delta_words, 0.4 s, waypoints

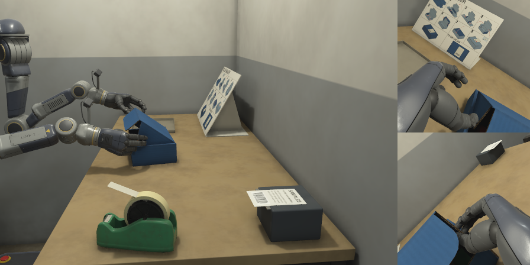R -190 331 1096, 73 29 62, 65 0 -76, 1, tips 16 36 124, 23 52 126, 7 52 125, -10 43 56, -22 42 51. L -251 288 1351, 71 49 -51, -60 4 -80, 58, tips 15 -10 125, 24 -84 125, 7 -84 125, -10 -40 66, -21 -40 59. Base. Camera 422, 0 27 96, 100 1 0

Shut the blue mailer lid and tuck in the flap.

R down 3 tipaway 0 close 1t499512497i499491496m500496498r500500500l500500500 L right 11 up 46 near 17 tipaway 12 cw 18 tipleft 13 close 1t500500500i500499500r500500500l500500500 B500500500
